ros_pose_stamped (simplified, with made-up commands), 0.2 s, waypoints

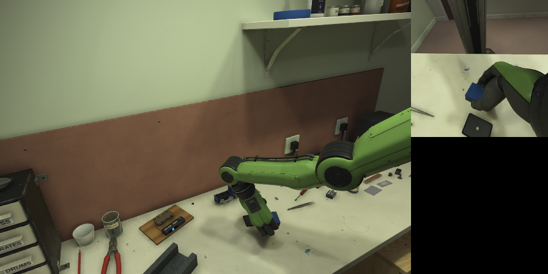R 471 -283 74, -17 -58 -80, -61 70 -38, 34, tips 16 21 124, 21 70 126, 4 70 126, -13 69 122. Camera 346 354 652, 43 -81 -40, -89 -45 -6
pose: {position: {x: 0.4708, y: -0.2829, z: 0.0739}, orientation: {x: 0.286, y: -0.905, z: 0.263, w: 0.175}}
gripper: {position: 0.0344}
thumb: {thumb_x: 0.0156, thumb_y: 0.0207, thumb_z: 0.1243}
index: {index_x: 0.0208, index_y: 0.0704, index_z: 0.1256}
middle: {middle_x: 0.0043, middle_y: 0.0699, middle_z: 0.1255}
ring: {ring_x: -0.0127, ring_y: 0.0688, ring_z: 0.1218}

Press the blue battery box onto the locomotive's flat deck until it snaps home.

pose: {position: {x: 0.4609, y: -0.2913, z: 0.0669}, orientation: {x: 0.357, y: -0.889, z: 0.231, w: 0.173}}
gripper: {position: 0.0197}
thumb: {thumb_x: 0.0167, thumb_y: 0.0388, thumb_z: 0.1203}
index: {index_x: 0.0202, index_y: 0.0596, index_z: 0.1236}
middle: {middle_x: 0.0039, middle_y: 0.0642, middle_z: 0.1241}
ring: {ring_x: -0.0126, ring_y: 0.0669, ring_z: 0.1214}
